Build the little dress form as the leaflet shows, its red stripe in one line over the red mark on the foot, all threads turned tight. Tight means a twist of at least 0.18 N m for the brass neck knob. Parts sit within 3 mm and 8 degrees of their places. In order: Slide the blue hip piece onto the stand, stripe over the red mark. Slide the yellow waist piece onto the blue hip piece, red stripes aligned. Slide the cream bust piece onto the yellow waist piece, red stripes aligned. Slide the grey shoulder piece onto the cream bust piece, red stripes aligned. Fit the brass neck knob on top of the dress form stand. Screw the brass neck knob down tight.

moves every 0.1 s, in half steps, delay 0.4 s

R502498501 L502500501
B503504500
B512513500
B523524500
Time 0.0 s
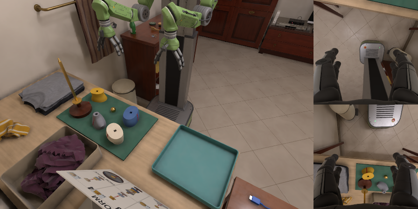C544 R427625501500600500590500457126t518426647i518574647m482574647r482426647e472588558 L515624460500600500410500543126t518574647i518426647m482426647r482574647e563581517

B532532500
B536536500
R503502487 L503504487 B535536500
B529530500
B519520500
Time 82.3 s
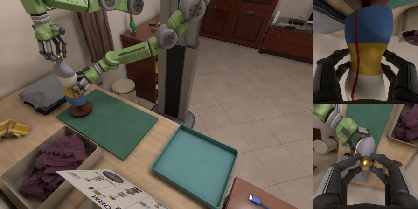C544 R387595427500600500484500401020t519482647i518518647m482518647r482482647e438550483 L388638427417535456547500412075t518546647i518455647m482456647r482537647e512590469

R504498501500396500500e495504496
R504498501500394500500e495500496
R503498503500394500500e497500497
R502498501500396500500e497502497
R504498501500396500500
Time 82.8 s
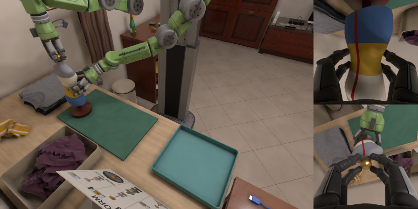C544 R387595427500600500580500440020t519482647i518518647m482518647r482482647e438550483 L388638427417535456547500412075t518546647i518455647m482456647r482537647e512591469

R504498501500394500500e500496497
R504498501500394500500e498504496
R503498503500396500500e497504497
R502496501500396500500e497500497
R502498501500396500500e497500497
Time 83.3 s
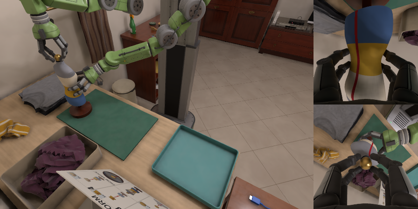C544 R387595427500600500594500535020t519482647i518518647m482518647r482483647e438549483 L388638427417535456547500412075t518546647i518455647m482456647r482537647e512591469

R504498501500396500500e498504499
R504498501500396500500e498504499
R504498501500394500500
R503498503500394500500e499496502
R502498501500396500500e498506499
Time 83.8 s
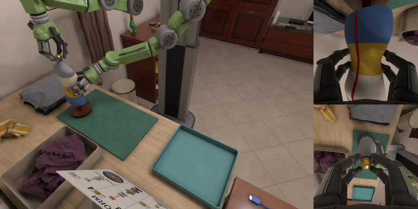C544 R387595427500600501522499598020t519482647i518518647m482518647r482483647e438550483 L388638427417535456547500412075t518546647i518455647m482456647r482537647e512591469

R503498500500400500500 Le496492499
R503498500500416500500e500492500
R504498501498438499500
R503498503500468500500
R503496503500490500500
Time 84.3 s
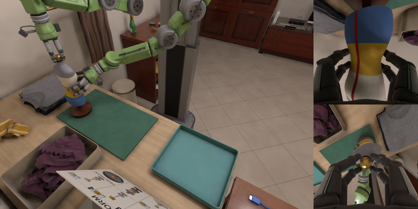C544 R387595427500600501437499578020t519482647i518518647m482518647r482483647e438550483 L388638428417535456547500412075t518546647i518455647m482456647r482537647e512591469

hold
hold
R503498500500502500500t500504500i500497500m500497500r500504500
R503498500500504500500t500507500i500494500m500494500r500506500
R503498503499506502500r500506500
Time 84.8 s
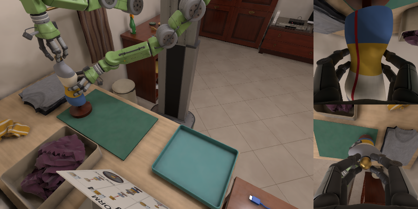C544 R387595427500600501408500540020t519482647i518518647m482518647r482483647e438548483 L388638427417535456547500412075t518546647i518455647m482456647r482537647e512590469

R503498503499506502500t500507500i500494500m500494500r500506500
R503498503500506500500t500507500i500494500m500494500r500506500
R502498501500508500500t500502499i500494499m500494499r500506499
R502500501500514500500i500494499m500499499r500507499
R504498501500520500500t499506498i500495498m500494498r500506498
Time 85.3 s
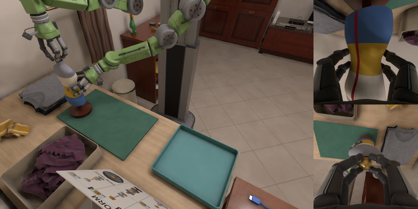C544 R387595427500600500409500542010t519488647i518514647m482513647r482487647e438548483 L388638427417535456547500412075t518546647i518455647m482456647r482537647e512590469

R504498501502532501500t500511496i500490495m500488495r500512494
R503498503502550501500t500514494i500484492m500482492r500517491
R503498503499574502500t500511495i500486493m500485493r500515492
R503496503499592502500t499508497i500489495m500488495r500511495
R504496501500600500500t499509496m500488494r500512494
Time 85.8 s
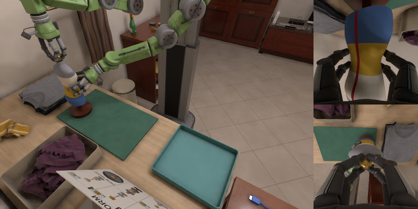C544 R387595427500600500415500552002t519491647i518509647m482511647r482491648e438549483 L388638427417535456547500412075t518546647i518455647m482456647r482537647e512590469

R503496500500602500500i500487494m500487494r500514494e494508495
R503496500500602500500t499511495i500485493m500485493r500516493e497502497
R504496501499602502500t499512494i500484492m500484492r500516492e497500497
R504496501499602502500e498498499
R504496501500604500500e497496497
